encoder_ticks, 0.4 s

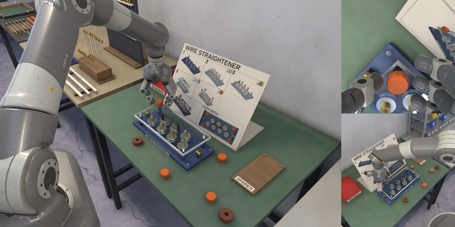R joints -57 53 -25 76 6 66 48, 555 439 92, 0 0 -100, 78 -62 0, 40, tips 0 -33 176, 30 30 178, 0 31 178, -30 30 178. Torso joints 767. Base. Camera 161 -420 725, 37 71 -60, 88 -48 -4
1402,2648,1766,2916,2111,2796,2594,40,0,-33,176,30,30,178,0,31,178,-30,30,178,767,0,0,2048

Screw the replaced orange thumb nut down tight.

1493,2625,1916,2915,1977,2770,2094,40,0,-34,176,30,30,178,0,31,178,-30,30,178,767,0,0,2048
